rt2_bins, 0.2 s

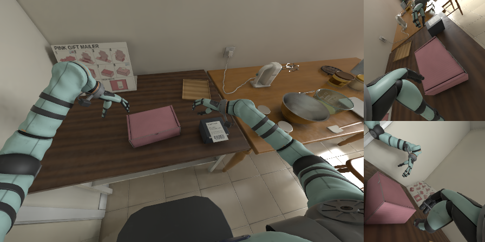R 538 -176 138, 28 52 -81, 52 63 59, 22, tips 13 22 104, 18 57 105, 4 56 105. L 557 191 167, -12 23 -97, -43 86 26, 81, tips 13 11 103, 18 -89 104, 3 -89 105. Base. Head -11 43. Camera 156 -16 580, 59 -14 -79, -19 -98 3

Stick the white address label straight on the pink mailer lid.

0 107 120 126 138 121 104 186 128 128 128 128 128 128 128 128 128 128 128 128 128 128 128 0 128 128 128 128 128 128 128 128 128 128 128 128 128 128
